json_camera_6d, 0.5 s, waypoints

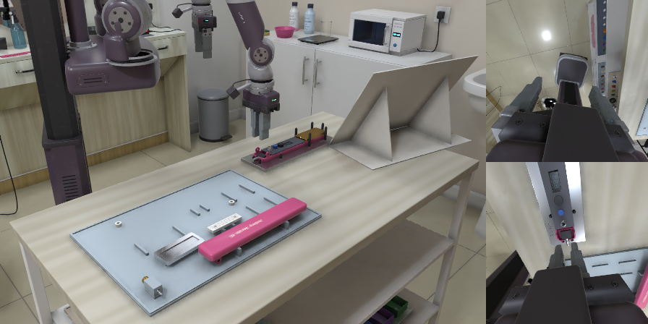R 48 -79 1262, 0 90 44, 68 32 -66, 18. L -135 -377 1560, 0 90 43, 34 41 -85, 94. Base. Camera 572, 0 -90 -43
{"right": {"position": [0.048, -0.079, 1.262], "rotation": [0.738, -0.297, 0.606, 0.675, 0.323, -0.663], "gripper": 0.018}, "left": {"position": [-0.135, -0.377, 1.560], "rotation": [0.941, -0.145, 0.305, 0.338, 0.408, -0.848], "gripper": 0.094}, "base": [0.000, 0.000, 0.000]}

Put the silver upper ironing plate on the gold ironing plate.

{"right": {"position": [-0.064, -0.012, 1.120], "rotation": [0.718, -0.298, 0.629, 0.696, 0.316, -0.645], "gripper": 0.018}, "left": {"position": [-0.135, -0.377, 1.560], "rotation": [0.941, -0.147, 0.304, 0.338, 0.409, -0.848], "gripper": 0.094}, "base": [0.000, 0.000, 0.000]}
